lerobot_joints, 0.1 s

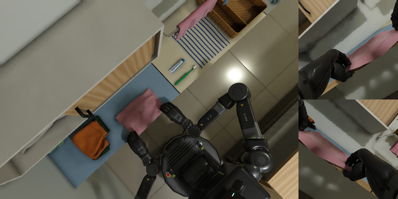R joints 82 40 -114 125 -23 -82 108, 507 -91 4, 65 9 -75, 74 11 66, 20, tips 15 29 125, 21 64 125, 4 65 125, -12 63 122, -28 66 110. L joints 35 45 -59 126 -28 -61 75, 511 132 3, 65 -8 -75, -75 9 -66, 17, tips 15 -33 123, 21 -63 124, 4 -66 125, -12 -63 122, -27 -65 110. Torso joints 186. Base. Camera 508 28 1179, 9 -8 -99, -67 -74 0
{"right_j1.pos": 81.9, "right_j2.pos": 39.6, "right_j3.pos": -114.0, "right_j4.pos": 124.7, "right_j5.pos": -22.9, "right_j6.pos": -81.8, "right_j7.pos": 108.0, "right_grip.pos": 21, "right_thumb_x.pos": 15.1, "right_thumb_y.pos": 29.4, "right_thumb_z.pos": 124.6, "right_index_x.pos": 20.8, "right_index_y.pos": 64.4, "right_index_z.pos": 125.5, "right_middle_x.pos": 3.7, "right_middle_y.pos": 64.9, "right_middle_z.pos": 125.4, "right_ring_x.pos": -12.5, "right_ring_y.pos": 63.2, "right_ring_z.pos": 121.6, "right_little_x.pos": -27.8, "right_little_y.pos": 65.5, "right_little_z.pos": 109.6, "left_j1.pos": 34.5, "left_j2.pos": 44.8, "left_j3.pos": -58.9, "left_j4.pos": 125.8, "left_j5.pos": -28.1, "left_j6.pos": -61.1, "left_j7.pos": 75.5, "left_grip.pos": 18, "left_thumb_x.pos": 15.5, "left_thumb_y.pos": -32.6, "left_thumb_z.pos": 123.0, "left_index_x.pos": 21.0, "left_index_y.pos": -63.0, "left_index_z.pos": 124.5, "left_middle_x.pos": 3.8, "left_middle_y.pos": -65.9, "left_middle_z.pos": 124.7, "left_ring_x.pos": -12.4, "left_ring_y.pos": -62.9, "left_ring_z.pos": 121.9, "left_little_x.pos": -27.2, "left_little_y.pos": -64.9, "left_little_z.pos": 109.6, "t1.pos": 186.2, "forward.pos": 0.0, "left.pos": 0.0, "turn_left.pos": 0.0}

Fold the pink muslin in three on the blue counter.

{"right_j1.pos": 84.7, "right_j2.pos": 39.8, "right_j3.pos": -113.0, "right_j4.pos": 125.7, "right_j5.pos": -15.0, "right_j6.pos": -80.0, "right_j7.pos": 106.3, "right_grip.pos": 0, "right_thumb_x.pos": 17.1, "right_thumb_y.pos": 53.4, "right_thumb_z.pos": 116.6, "right_index_x.pos": 20.8, "right_index_y.pos": 51.4, "right_index_z.pos": 121.5, "right_middle_x.pos": 4.7, "right_middle_y.pos": 57.9, "right_middle_z.pos": 123.4, "right_ring_x.pos": -12.5, "right_ring_y.pos": 58.2, "right_ring_z.pos": 121.7, "right_little_x.pos": -27.8, "right_little_y.pos": 60.6, "right_little_z.pos": 109.5, "left_j1.pos": 37.9, "left_j2.pos": 44.5, "left_j3.pos": -58.7, "left_j4.pos": 126.7, "left_j5.pos": -19.0, "left_j6.pos": -64.3, "left_j7.pos": 70.9, "left_grip.pos": 14, "left_thumb_x.pos": 15.5, "left_thumb_y.pos": -32.6, "left_thumb_z.pos": 125.0, "left_index_x.pos": 21.0, "left_index_y.pos": -60.5, "left_index_z.pos": 125.2, "left_middle_x.pos": 3.8, "left_middle_y.pos": -61.9, "left_middle_z.pos": 125.7, "left_ring_x.pos": -12.4, "left_ring_y.pos": -61.3, "left_ring_z.pos": 121.8, "left_little_x.pos": -27.2, "left_little_y.pos": -63.2, "left_little_z.pos": 109.6, "t1.pos": 186.9, "forward.pos": 0.0, "left.pos": 0.1, "turn_left.pos": 0.0}
